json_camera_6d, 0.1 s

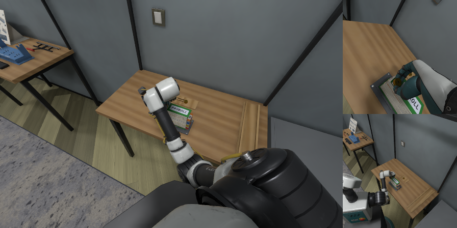R -28 -45 713, -2 64 77, 1 -77 64, 18, tips 16 30 124, 24 63 125, 6 62 125, -10 41 57, -22 42 51. Base. Head -34 49. Camera 660, 1 -64 -77
{"arm": {"position": [-0.028, -0.045, 0.713], "rotation": [-1.000, -0.024, -0.007, 0.014, -0.769, 0.639], "gripper": 0.018, "thumb": [0.016, 0.030, 0.124], "index": [0.024, 0.063, 0.125], "middle": [0.006, 0.062, 0.125], "ring": [-0.010, 0.041, 0.057], "little": [-0.022, 0.042, 0.051]}, "base": [0.000, 0.000, 0.000], "head": [-0.598, 0.849]}

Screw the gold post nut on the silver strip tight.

{"arm": {"position": [-0.029, -0.045, 0.713], "rotation": [-0.877, -0.372, 0.304, 0.480, -0.672, 0.563], "gripper": 0.003, "thumb": [0.016, 0.040, 0.121], "index": [0.023, 0.059, 0.124], "middle": [0.006, 0.057, 0.123], "ring": [-0.010, 0.041, 0.057], "little": [-0.021, 0.041, 0.051]}, "base": [0.000, 0.000, 0.000], "head": [-0.597, 0.849]}
